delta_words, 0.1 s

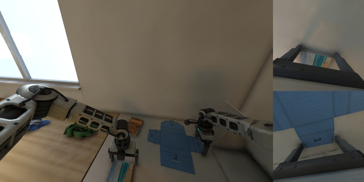R 378 518 391, 9 100 -2, 24 0 97, 108. L -61 513 293, 0 100 0, 99 0 -12, 110. Base. Camera 531, 0 41 91, 100 0 0

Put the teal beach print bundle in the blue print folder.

R down 2 open 1 L left 5 near 20 tipaway 1 cw 1 B500500500
